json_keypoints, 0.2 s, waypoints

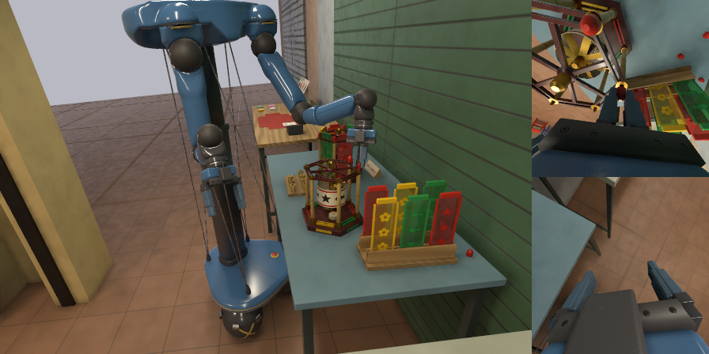R 424 -427 1007, 44 -27 -85, -18 -96 22, 94. L 626 36 1014, 7 -30 -95, 97 23 0, 16. Base. Camera 1017 -905 1447, -60 68 -42, 77 63 -9
{"right": {"points": [370.8, -393.7, 1109.8, 434.2, -371.8, 995.2, 414.0, -481.3, 1019.7]}, "left": {"points": [617.6, 72.0, 1127.9, 643.2, 40.3, 1013.6, 607.9, 32.0, 1013.8]}, "base": [0.0, 0.0, 0.000]}

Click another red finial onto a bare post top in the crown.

{"right": {"points": [371.4, -394.5, 1110.6, 433.8, -372.0, 995.5, 414.6, -481.6, 1020.1]}, "left": {"points": [616.7, 72.3, 1122.4, 635.6, 38.4, 1008.4, 615.9, 33.8, 1008.3]}, "base": [0.3, -0.2, 0.000]}
